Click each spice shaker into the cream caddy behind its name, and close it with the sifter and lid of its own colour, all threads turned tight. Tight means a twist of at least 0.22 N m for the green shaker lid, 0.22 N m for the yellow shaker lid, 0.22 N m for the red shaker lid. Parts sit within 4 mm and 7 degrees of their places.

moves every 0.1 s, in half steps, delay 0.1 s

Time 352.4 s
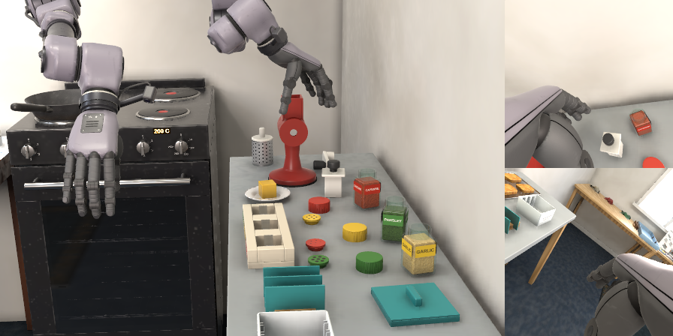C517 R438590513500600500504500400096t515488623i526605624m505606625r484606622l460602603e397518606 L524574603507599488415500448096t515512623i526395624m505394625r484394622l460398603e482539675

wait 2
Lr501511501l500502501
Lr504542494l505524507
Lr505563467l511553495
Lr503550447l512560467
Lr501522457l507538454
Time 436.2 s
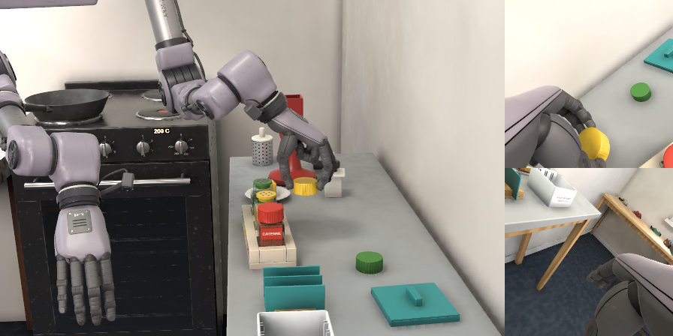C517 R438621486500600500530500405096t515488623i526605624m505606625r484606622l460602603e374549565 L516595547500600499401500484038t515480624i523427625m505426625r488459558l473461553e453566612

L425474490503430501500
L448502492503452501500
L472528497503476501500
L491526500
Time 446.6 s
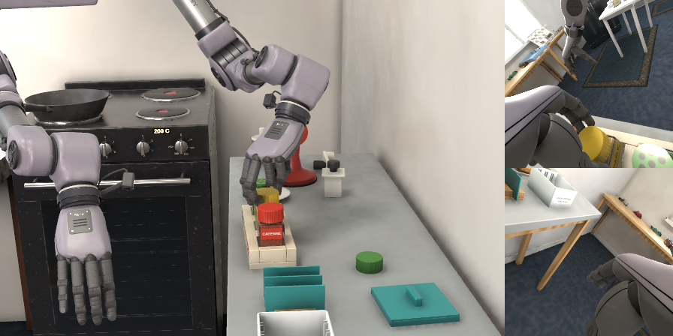C517 R438621486500600500530500405096t515488623i526605624m505606625r484606622l460602603e374549565 L502602547500600501548499588054t517488624i524419625m505419625r489459560l473461554e483559642

L498498495497386499500r500500504l500501504
L498498496499384498500r500500503l500501503
L499500498499384498500
L501500497501384497500l500500501
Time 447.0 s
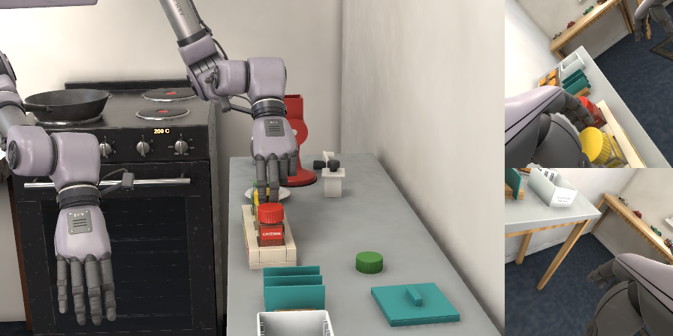C517 R438621486500600500530500405096t515488623i526605624m505606625r484606622l460602603e374549565 L501602546499600500469499595054t515488624i524419625m505419625r489460565l473462559e462568642

L501500497501386497500
L500500496501384497500
L498500496504384498500
L501500497504384498500t500498500i500502500m500501500
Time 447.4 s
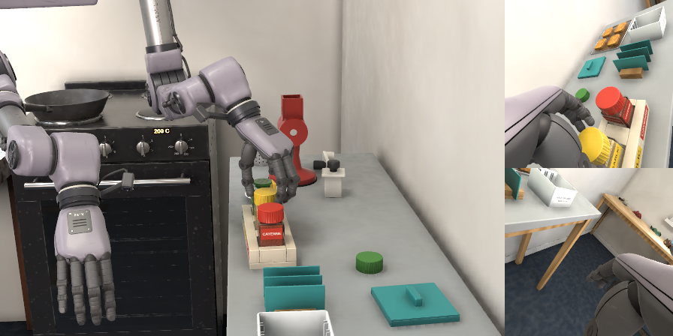C517 R438621486500600500530500405096t515488623i526605624m505606625r484606622l460602603e374549565 L502602546499600499409500542054t515488624i524419625m505419625r489460566l473462559e443570626

L503498497504384498500t500495500i500505500m500505500
L502500499502388499500t500495500
L500498500502410499500t500495500i500505500m500504500
L501498502504432498500t500496500i500505500m500504500
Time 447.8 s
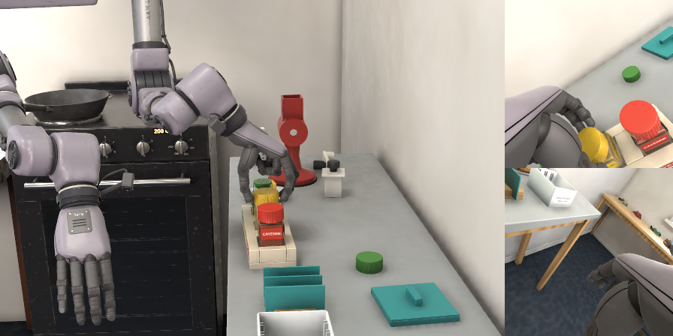C517 R438621486500600500530500405096t515488623i526605624m505606625r484606622l460602603e374549565 L502602545500600499406499465045t515484624i523423625m505423625r489460566l473462559e443566608

L500498500504464498500t500496500i500505500m500504500
Lt500496500i500505500m500499500
L498500501501498502500t500499500i500501500m500501500
Lt501495499i500502499m500503499r500500499
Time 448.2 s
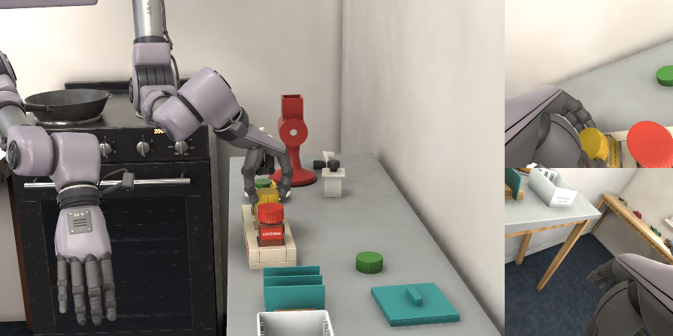C517 R438621486500600500530500405096t515488623i526605624m505606625r484606622l460602603e374549565 L502602545501600500417501445040t515481625i523427626m505423625r489460566l473462559e445564604

Lt501493499i500504499m500506499r500500497l500500497
L498502501500502500500t501490498i500506499m500506499
L498506501500514500500t501482496i499510498m500510497r500500497
L496510502500528500500t502473492i499515497m500514496r500500497l500500498
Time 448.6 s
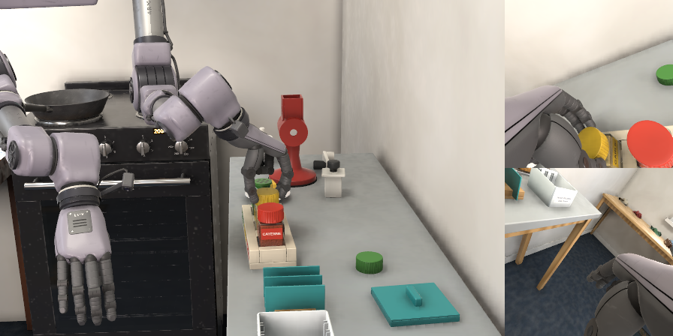C517 R438621486500600500530500405096t515488623i526605624m505606625r484606622l460602603e374549565 L502602545500600500416500445038t515479624i523427625m505425625r489460563l473462557e444564604

L496512502500546500500t502471491i499516496m500515495l500500498
L495512502501562502500t503467489i499517496m500517495r500500497l500500498
L495512504501582502500t504465487i499518495m500518494l500499498
L495512504500596500500r500499497l500499498
